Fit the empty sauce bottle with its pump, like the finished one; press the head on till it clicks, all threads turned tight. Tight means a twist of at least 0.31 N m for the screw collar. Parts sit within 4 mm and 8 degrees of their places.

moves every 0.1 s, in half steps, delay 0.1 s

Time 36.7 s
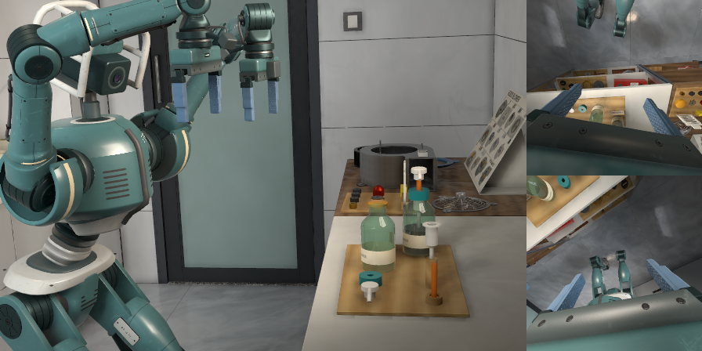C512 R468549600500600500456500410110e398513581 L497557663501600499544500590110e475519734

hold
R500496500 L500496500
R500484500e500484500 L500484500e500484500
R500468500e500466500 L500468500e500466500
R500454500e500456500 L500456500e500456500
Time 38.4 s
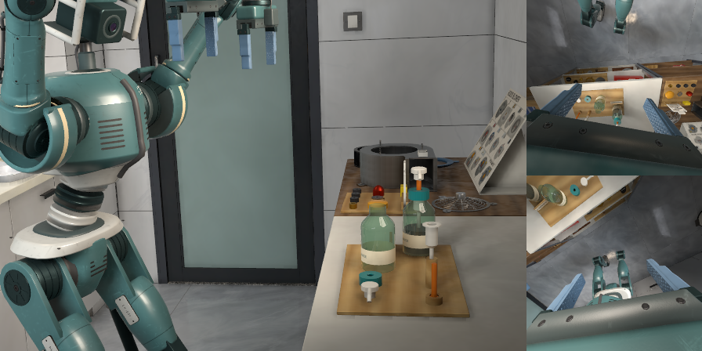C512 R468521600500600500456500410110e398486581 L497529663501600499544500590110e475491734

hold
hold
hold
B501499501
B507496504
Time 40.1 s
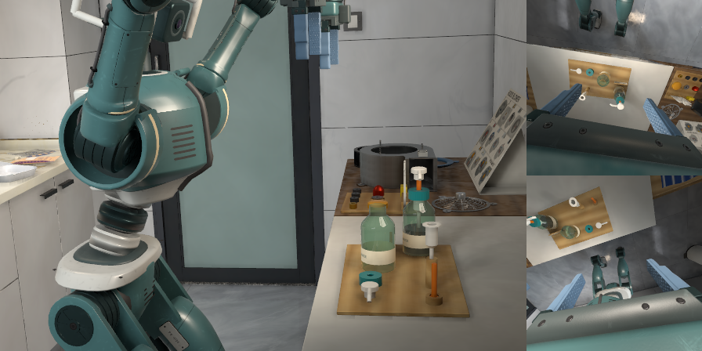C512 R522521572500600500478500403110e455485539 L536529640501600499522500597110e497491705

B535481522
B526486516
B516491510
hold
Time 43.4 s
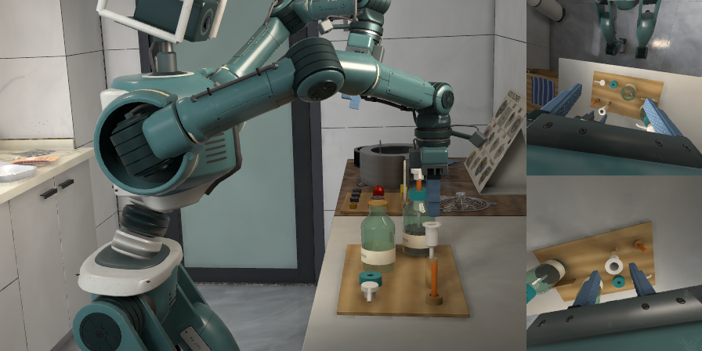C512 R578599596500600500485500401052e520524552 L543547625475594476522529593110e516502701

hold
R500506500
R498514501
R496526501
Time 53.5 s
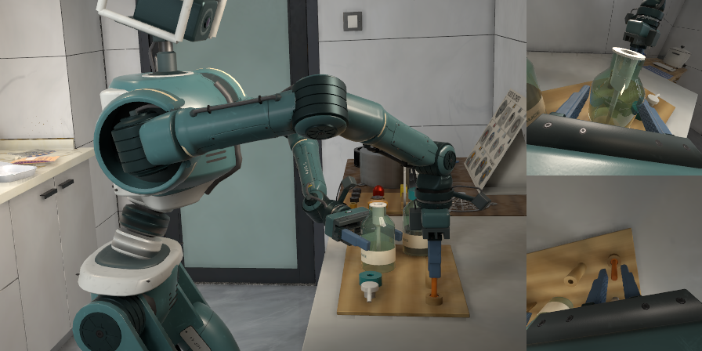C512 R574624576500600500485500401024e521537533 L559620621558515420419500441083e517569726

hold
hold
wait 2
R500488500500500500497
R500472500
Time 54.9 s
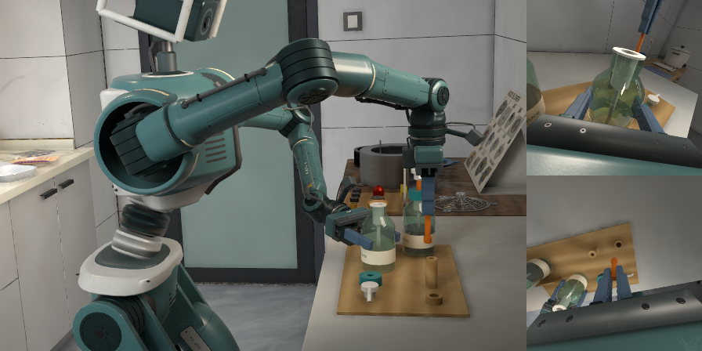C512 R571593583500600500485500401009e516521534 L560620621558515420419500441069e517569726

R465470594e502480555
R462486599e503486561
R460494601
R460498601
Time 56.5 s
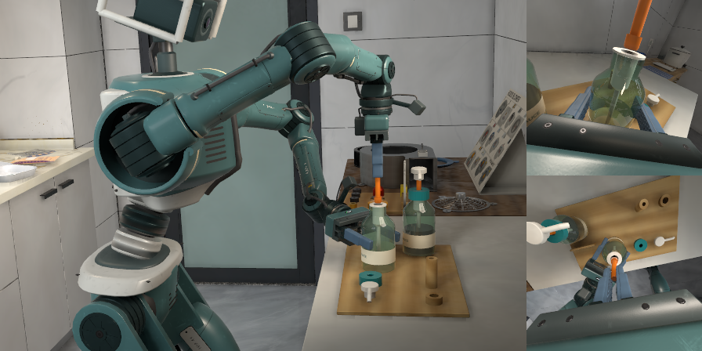C512 R555587626500600500485500401009e517518563 L560620621558515420419500441069e517569726

R499532498
R500534500
R500534500
R500526500500500500511
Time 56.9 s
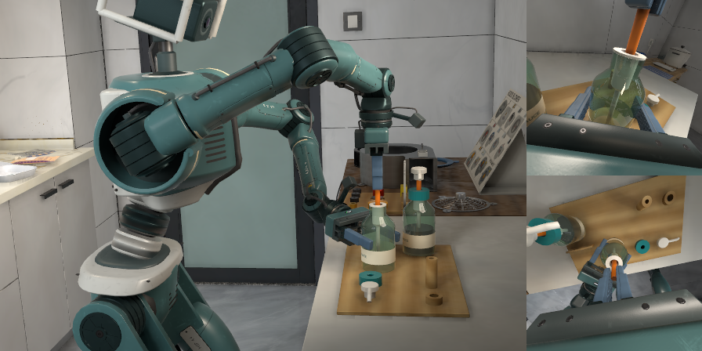C512 R555595626500600500485500401009e518519563 L560620621558515420419500441069e517569726

R500514500
hold
hold
hold
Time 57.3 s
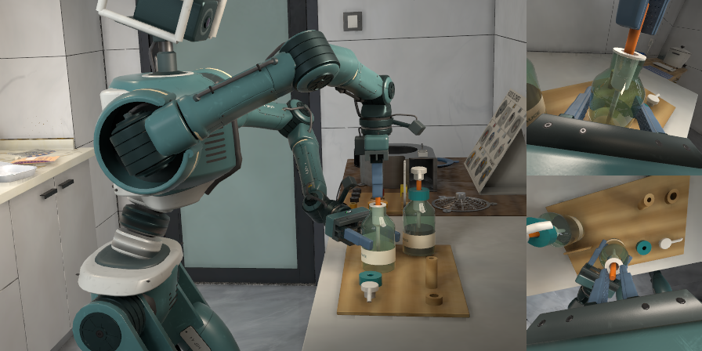C512 R555597626500600500485500401020e519521563 L560620621558515420419500441069e517569726

hold
R500490500500496500500
R500478500500490500500
R499462496500482500500
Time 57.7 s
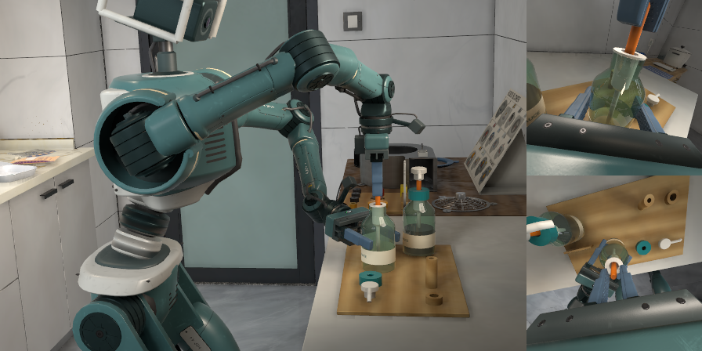C512 R555596626500600500487500401020e519521563 L560620621558515420419500441069e517569726

R497456488500476500540
R490464470500472500500
R485482452500470500500
R481496437500466500500e492482436
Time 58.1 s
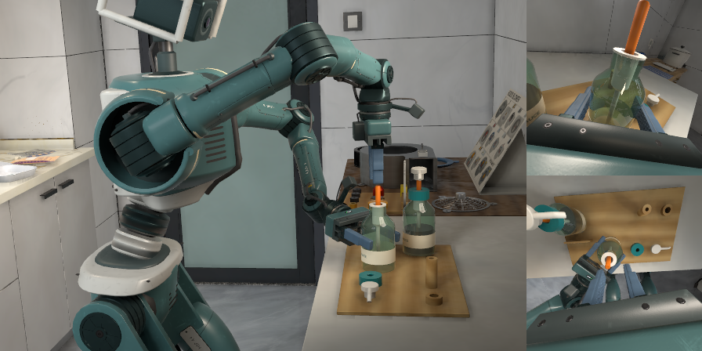C512 R554589621500600500505500400038e517518559 L560620621558515420419500441069e517569726

R480506431498464501500
R478520431498464501500
R480536439500464500500
R486554456501462502500
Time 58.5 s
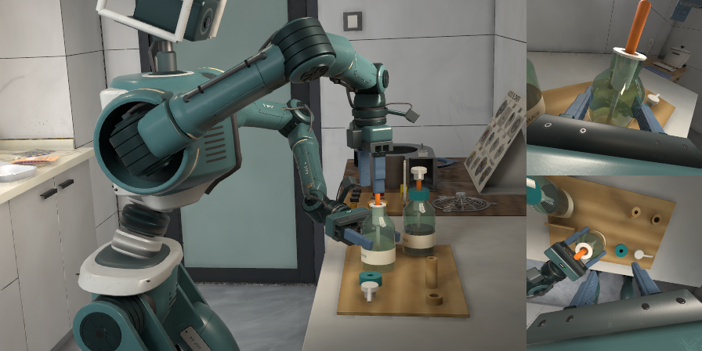C512 R549591608501600500530500405060e516515545 L560620621558515420419500441069e517569726

R492568471499462502500
R497574488498464501500
R499576496500464500500e516536504
R500578500500462500500
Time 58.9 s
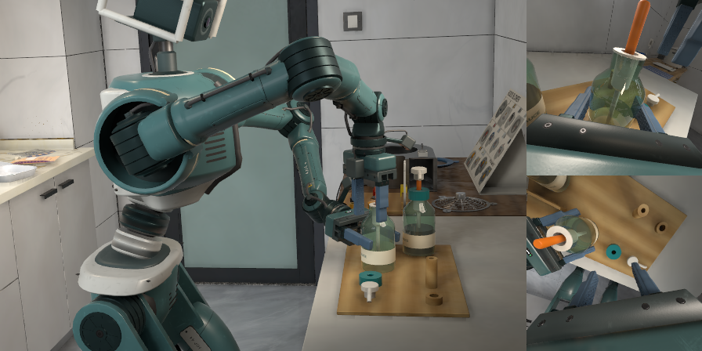C512 R548603603500600500551500414060e518522538 L560620621558515420419500441069e517569726

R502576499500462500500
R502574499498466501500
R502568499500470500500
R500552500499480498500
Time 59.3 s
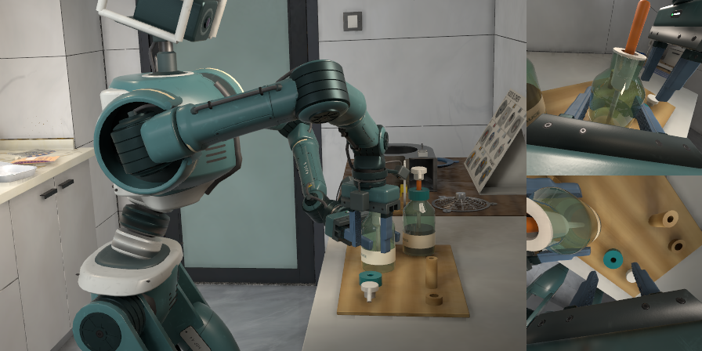C512 R548621603500600500574500433060e521532540 L560620621558515420419500441069e517569726

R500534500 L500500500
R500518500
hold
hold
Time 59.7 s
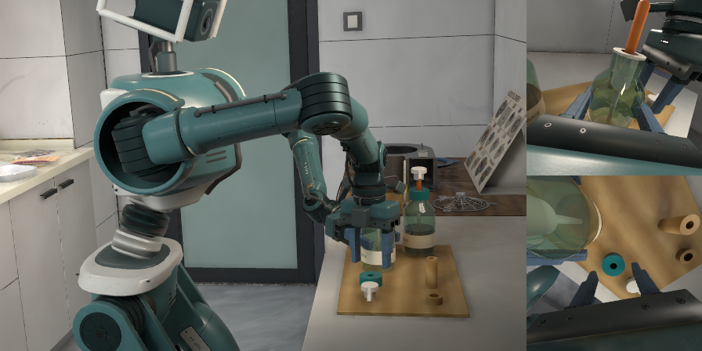C512 R548627603500600500578499438060e523536541 L560620621558515420419500441069e517569726

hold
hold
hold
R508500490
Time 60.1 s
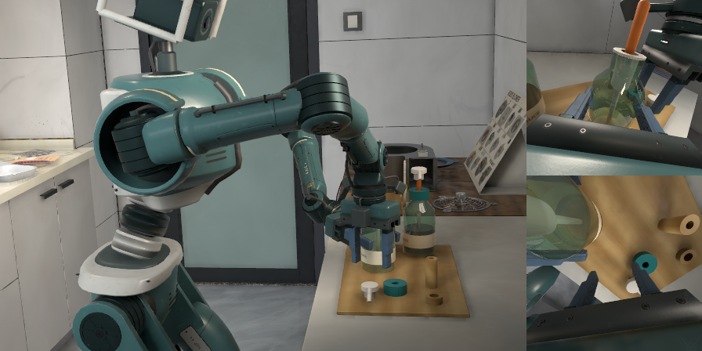C512 R548627603500600500578500438060e523536541 L560620621558515420419500441069e517569726

R519500477
R535500458
R544498447
R539498453
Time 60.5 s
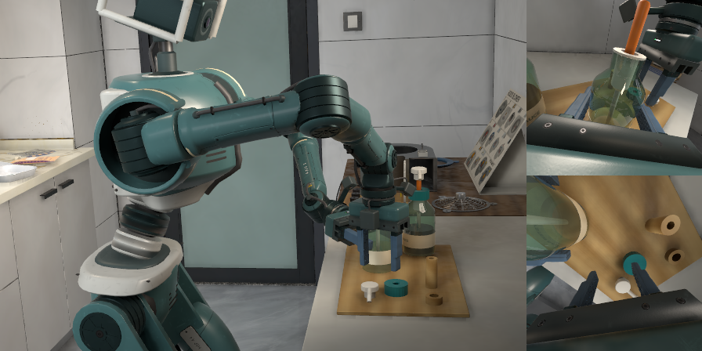C512 R552627598501600500578500438060e522537538 L560620621558515420419500441069e517569726

R527500468
R513500486
R505498495500500500500
hold
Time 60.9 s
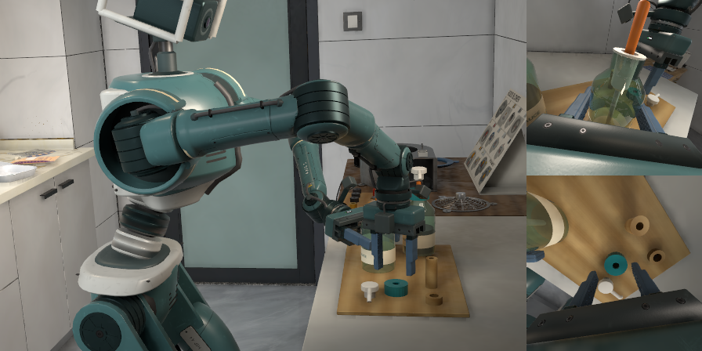C512 R558627591500600500578500438060e521539534 L560620621558515420419500441069e517569726

hold
R502508499e502498506
R502520499
R503534497
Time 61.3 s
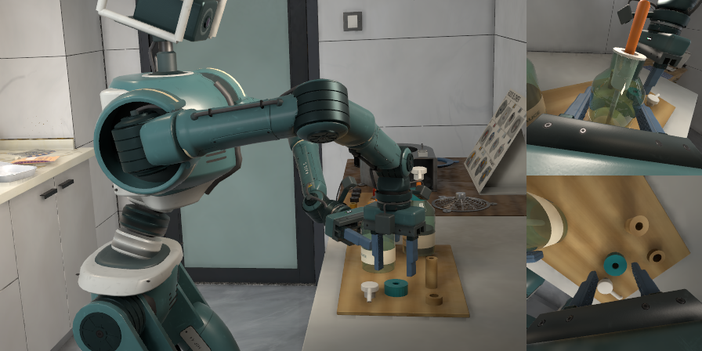C512 R558628591500600500578500438060e521538534 L560620621558515420419500441069e517569726

R501544498
R501538498
R500526500
R500512500
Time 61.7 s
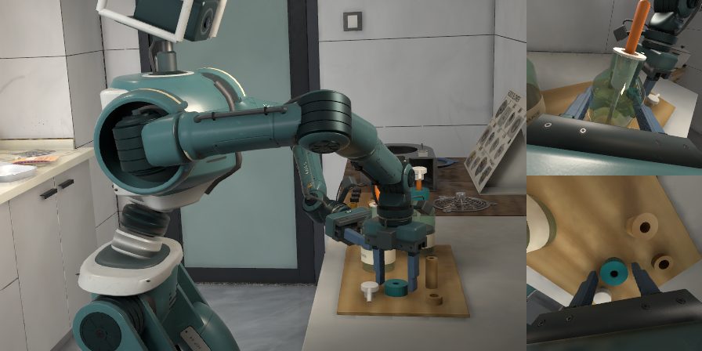C512 R558635590500600500578500437060e522543535 L560620621558515420419500441069e517569726

hold
hold
R500500500500500500476
hold
hold
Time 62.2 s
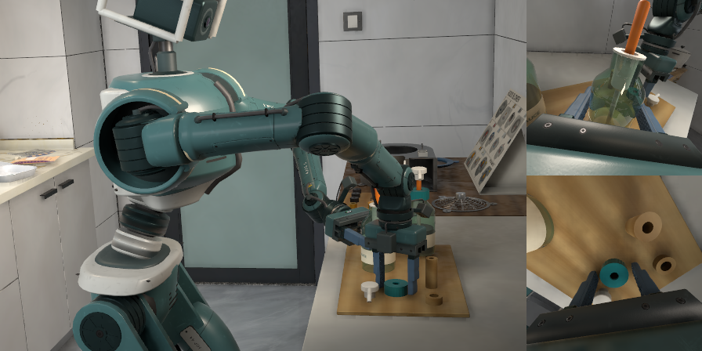C512 R558636590500600500578500437057e522544536 L560620621558515420419500441069e517569726

hold
hold
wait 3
R500490500
R500474500
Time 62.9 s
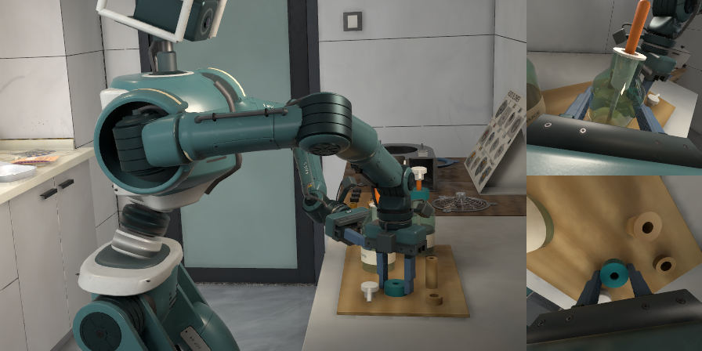C512 R558636590500600500578500437045e522544536 L560620621558515420419500441069e517569726

R500448500
R498426501
R500406500
R500398500e483442490
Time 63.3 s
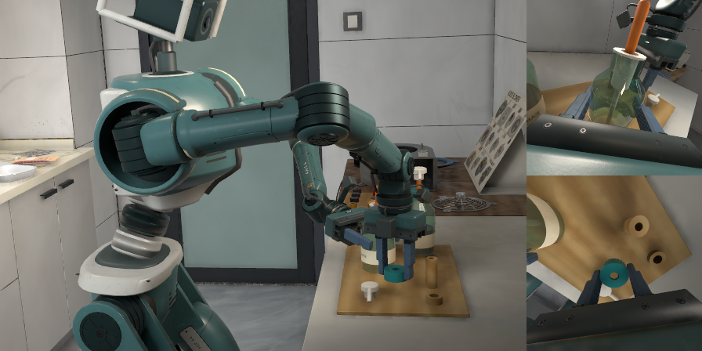C512 R558627590501600500578500437045e521538534 L560620621558515420419500441069e517569726

R500392500e481442492
R499392502e481452490
R498396507e485466491
R498404515501500502500e490474503
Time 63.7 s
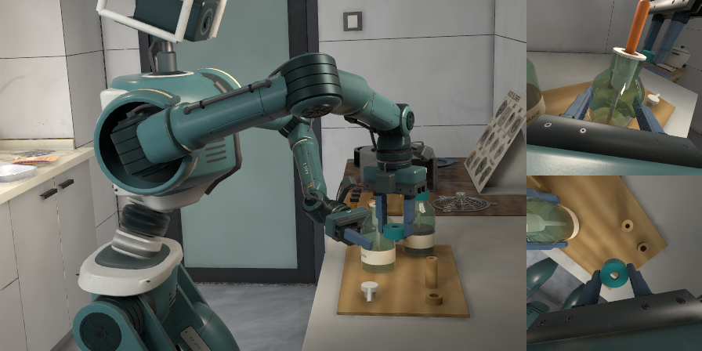C512 R558607590501600500578499438045e517527531 L560620621558515420419500441069e517569726

R496424540e498478525
R492448566
R491474591
R491492601
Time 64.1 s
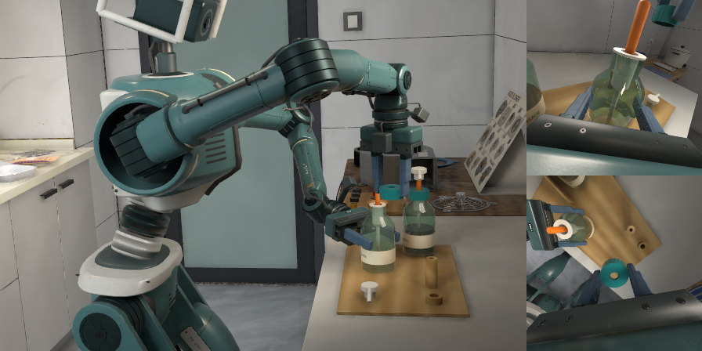C512 R558589596500600500578500438045e517522536 L560620621558515420419500441069e516569726

R490502604
R490504598
R492518574e505508567
R497530550
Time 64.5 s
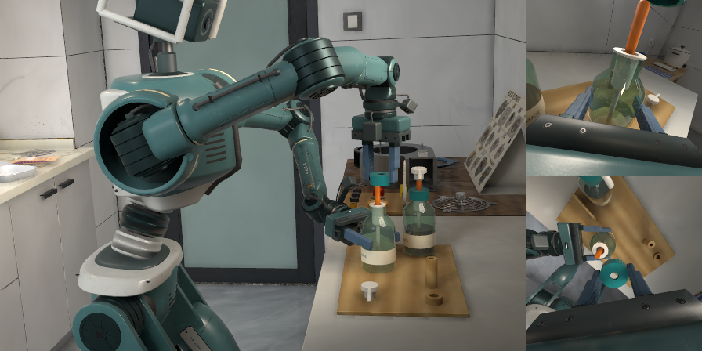C512 R556587616499600500578500437045e520524553 L560620621558515420419500441069e517569726

R498534525
R499530511
R500518500
hold
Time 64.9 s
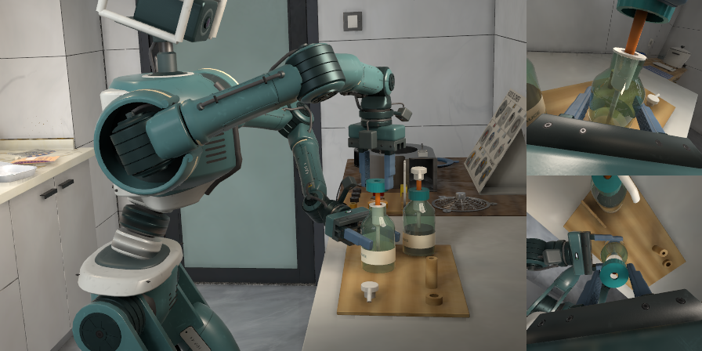C512 R555594626500600500578500437045e521526560 L560620621558515420419500441069e517569726

hold
R500500500
hold
R500508500
R501518502
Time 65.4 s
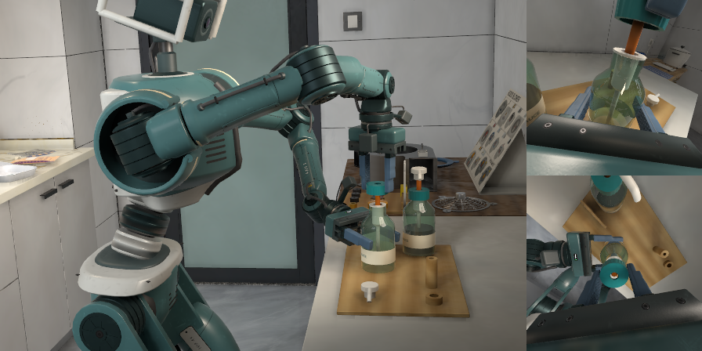C512 R555595626500600500578500437045e521527560 L560620621558515420419500441069e517569726

R501526502
R500528500
R500524500
R500518500
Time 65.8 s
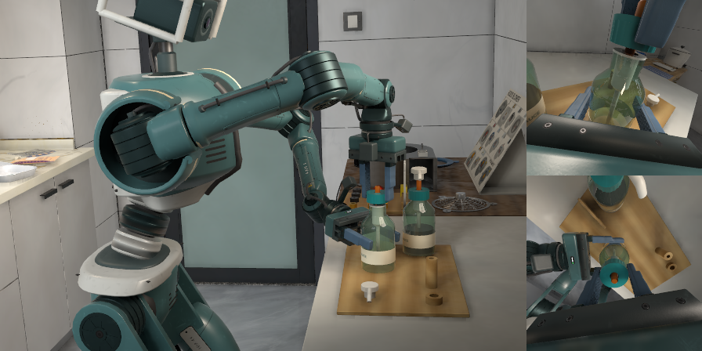C512 R555600626500600500578500438045e522529560 L560620621558515420419500441069e517569726

R500514500
R500514500
hold
hold
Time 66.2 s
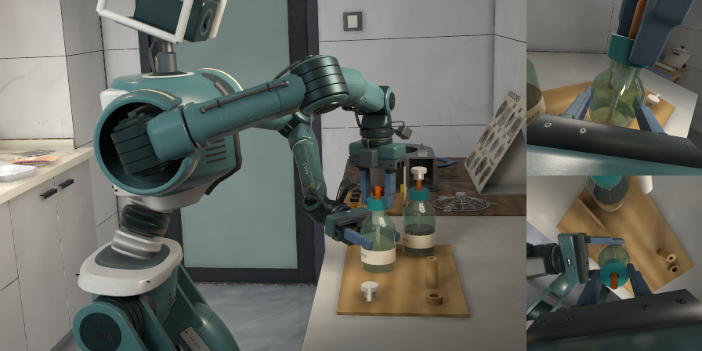C512 R555603626500600500578500437045e522531560 L560620621558515420419500441069e516569726

R500502500500546500500
R500502500502592499500
R501502502501614498500e492478510
R502502501501614498500
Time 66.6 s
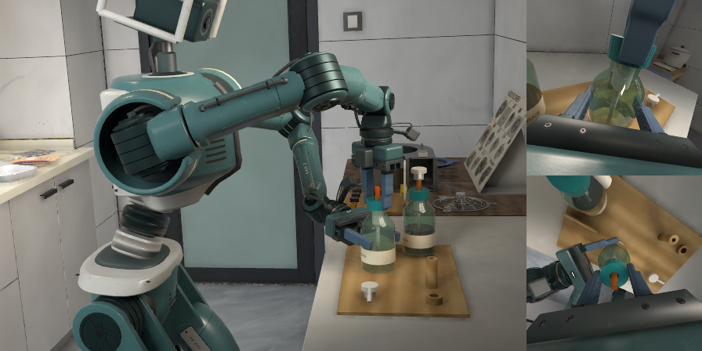C512 R555603626500600500555500416045e522530561 L560620621558515420419500441069e517569726

R502502501502616499500
R502502499502618499500e490476511
R502502501501616498500
R501502502501616498500
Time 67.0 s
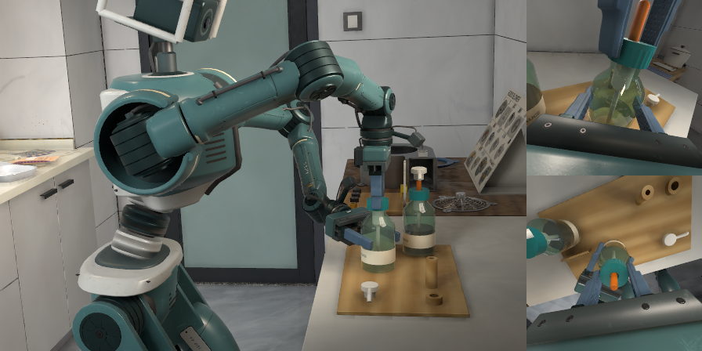C512 R555603626499600500476500403045e520525563 L560620621558515420419500441069e516569726

R502502501501616498500
R502502499501616498500e495490503
R502502501501616496500
R502502499501618496500e499498498
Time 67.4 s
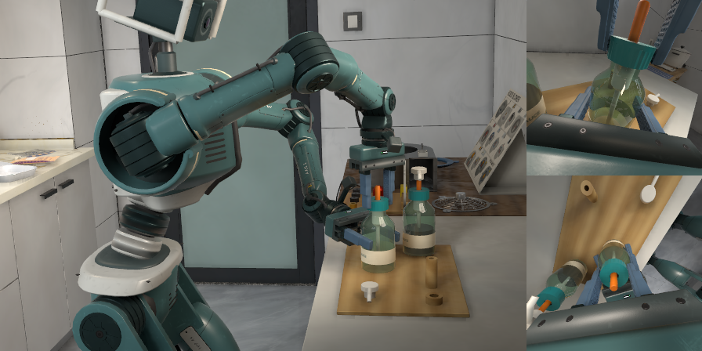C512 R555603626499600500408499462045e519522566 L559620621558515420419500441069e516569726

R502502501501616496500e503504495
R502502499501616496500
R502502499499616496500e499496502
R502502501499616496500e499498502
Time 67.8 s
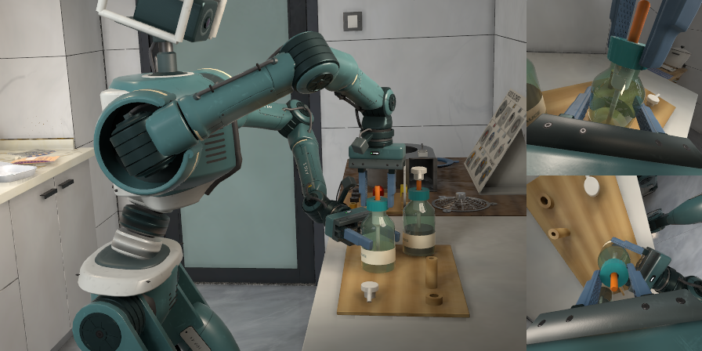C512 R555603626499600500409499542045e519522565 L559620621558515420419500441069e516569726

R502502499499616496500e501502498
R502502499499616496500
R502502499499616496500e499498502
R502502499499616496500e499498504
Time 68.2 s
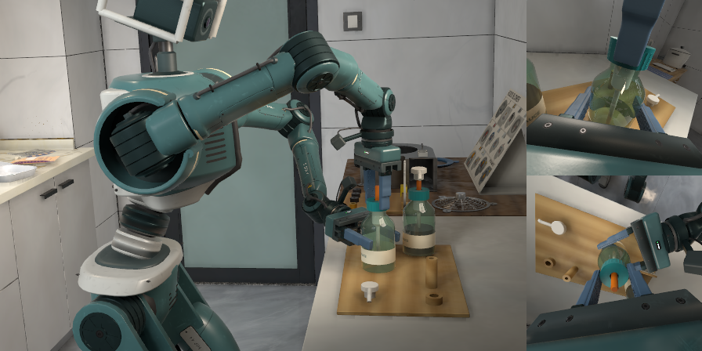C512 R555603626499600501470499595045e519522565 L560620621558514420419500441069e516569726

R502502499498616499500e501502502
R502502499498616499500e501504504
R500502500498616499500
R500502500499616498500e499498504
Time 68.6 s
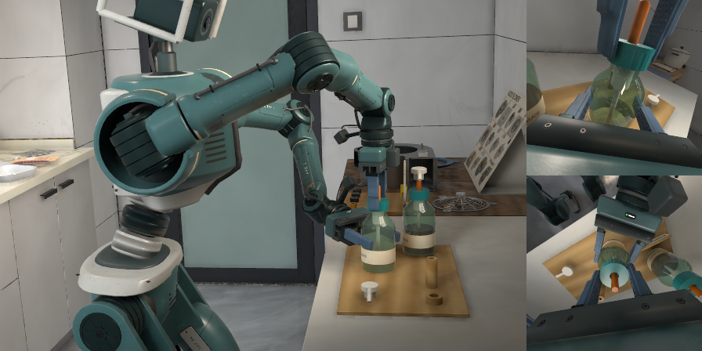C512 R555604626500600501549500587045e519522565 L560620621558514420419500441069e517569726

R500502500500616500500e501500504
R500502500500616500500
R501502502500616500500
R501502502500610500500
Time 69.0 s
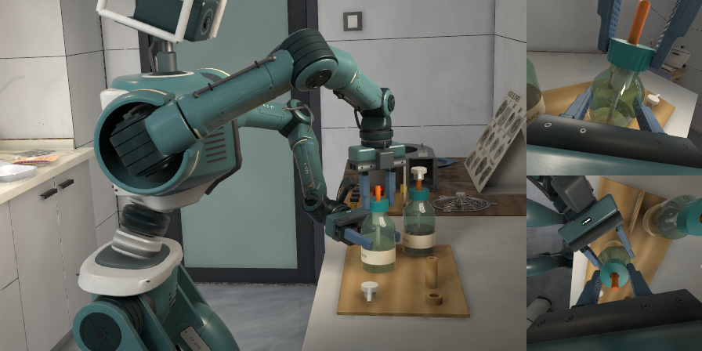C512 R555604626500600500597500523045e518521566 L560620621558515420419500441069e517569726

R501502502500572500500
R501502502500528500510
R501502502500504500508
hold
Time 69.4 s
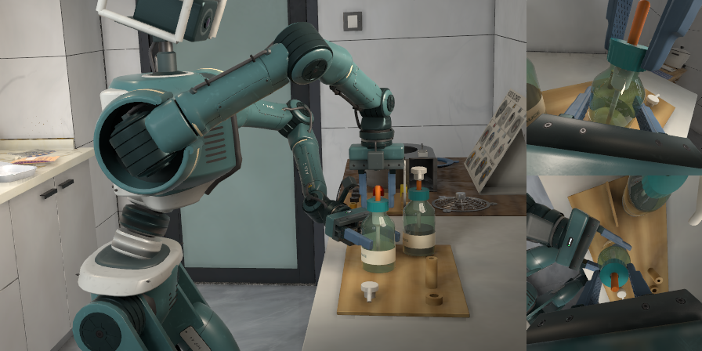C512 R555604626500600499598500481045e516518569 L560620621558515420419500441069e517569726

hold
hold
hold
R500500500502492499500
R500500500500454500500
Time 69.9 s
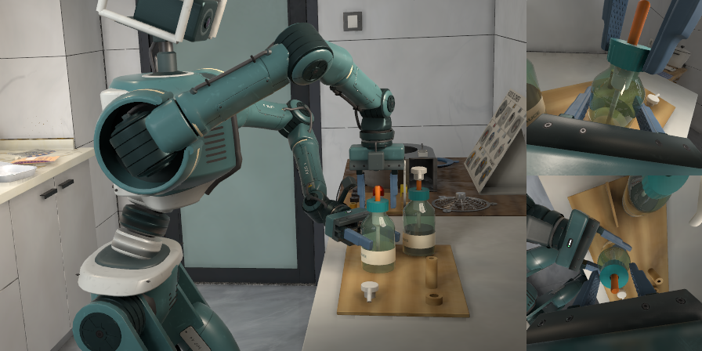C512 R555604626500600499598500481053e516518569 L560620621558515420419500441069e517569726

R500500500500412500500
R500500500498388501500
R499500498498384501500
R499500498498384501500
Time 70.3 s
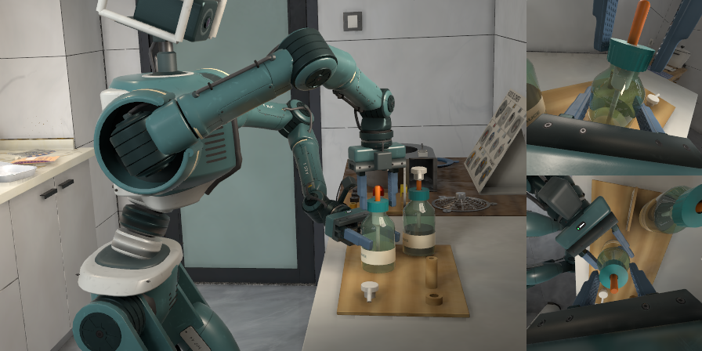C512 R555604626500600500595500532053e518521567 L559620621558515420419500441069e517569726

R500500500501382502500
R500500500501382502500
R500500500498384501500
R500502500498384501500
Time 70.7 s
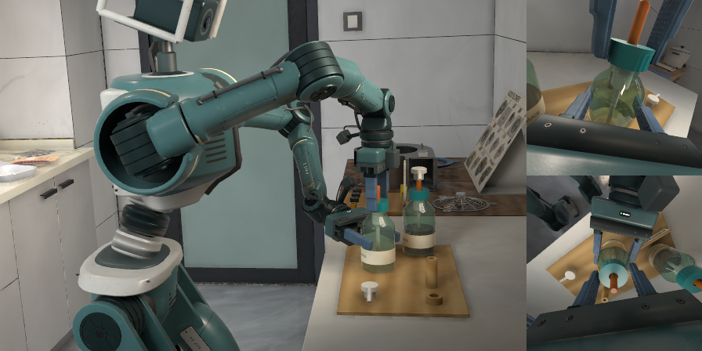C512 R555604626500600500539500592053e521526563 L559620621558515420419500441069e517569726

R500502500500382500500
R500500500501384502500
R500500500500384500500
R500500500498384501500
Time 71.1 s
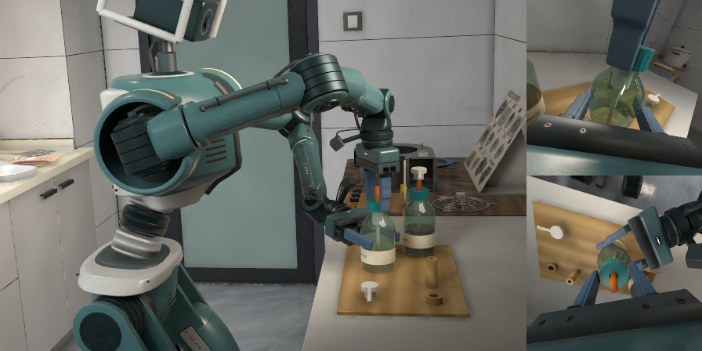C512 R555604626500600500458500591053e522531561 L559620621558515420419500441069e517569726

R500500500498382501500
R500500500499382502500
R500502500501384502500
R500500500501384502500e503512495
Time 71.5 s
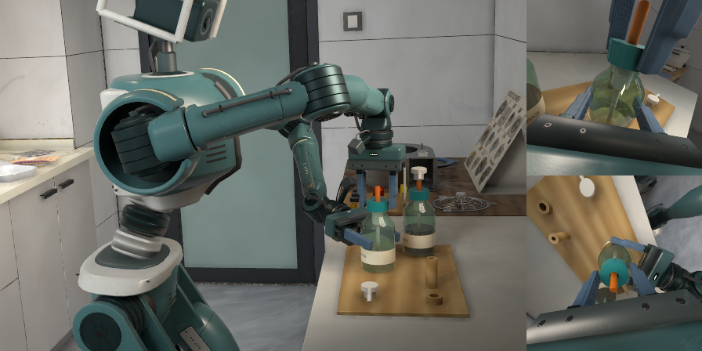C512 R555604626500600500405500530053e523535559 L559620621558515420419500441069e517569726

R500500500500392500500
R500500500500430500500
R498502501500472500500
R500500500
